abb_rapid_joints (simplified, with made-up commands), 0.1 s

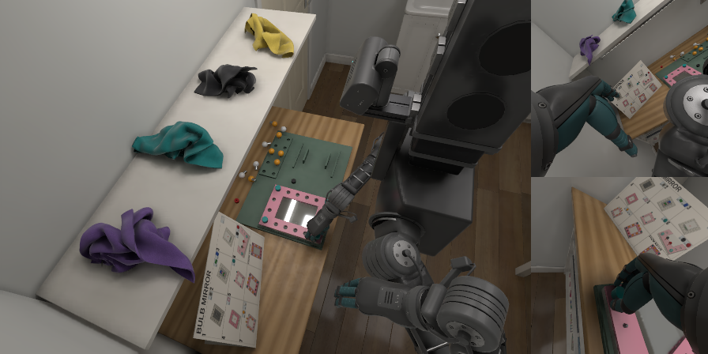R joints 3 23 -66 122 0 -67 20, 249 70 55, 0 0 -100, 63 78 0, 27, tips 14 26 124, 23 69 126, 5 67 125, -10 42 59. L joints 112 134 -24 138 142 -114 22, 71 374 574, 0 0 -100, -100 0 0, 96, tips 15 12 123, 21 -106 124, 4 -106 125, -13 -107 122. Torso joints 661. Base. Camera 159 537 1250, 28 -47 -84, -93 -36 -11
T_ROB_R: MoveAbsJ [2.8,22.6,-65.6,122.2,0.0,-67.2,19.6], v10, fine, tool0;
T_ROB_R: g_MoveTo 27.3;
T_ROB_R: Set_thumb [14.3,25.6,124.5];
T_ROB_R: Set_index [23.3,68.6,125.6];
T_ROB_R: Set_middle [5.4,67.3,125.0];
T_ROB_R: Set_ring [-10.1,42.1,59.3];
T_ROB_L: MoveAbsJ [111.6,133.8,-23.8,138.0,142.0,-113.7,22.5], v10, fine, tool0;
T_ROB_L: g_MoveTo 96.0;
T_ROB_L: Set_thumb [15.1,12.0,123.1];
T_ROB_L: Set_index [21.1,-105.7,124.2];
T_ROB_L: Set_middle [4.0,-106.2,125.3];
T_ROB_L: Set_ring [-12.5,-106.9,121.5];
Set_torso [660.6];
Set_base [0.0,0.0,0.0];

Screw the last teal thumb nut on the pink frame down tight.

T_ROB_R: MoveAbsJ [18.0,27.6,-70.8,118.9,29.7,-60.6,-5.6], v800, fine, tool0;
T_ROB_R: g_MoveTo 27.5;
T_ROB_R: Set_thumb [14.4,25.5,124.5];
T_ROB_R: Set_index [23.3,68.4,125.4];
T_ROB_R: Set_middle [6.4,67.2,125.0];
T_ROB_R: Set_ring [-10.1,41.1,63.6];
